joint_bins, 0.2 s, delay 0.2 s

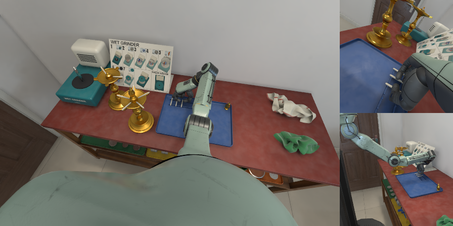R joints -12 43 54 37 -105 -85, 634 235 43, -12 -4 -99, -30 96 0, 6, tips 22 38 129, 24 74 131, 8 53 89, -13 48 79. Torso joints 597. Base. Head 28 57. Camera 92 33 784, 48 26 -84, 47 -88 0

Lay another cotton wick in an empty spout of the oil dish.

129 126 129 128 131 131 13 128 128 128 128 128 128 128 128 128 128 128 128 128 128 128 128 128 128
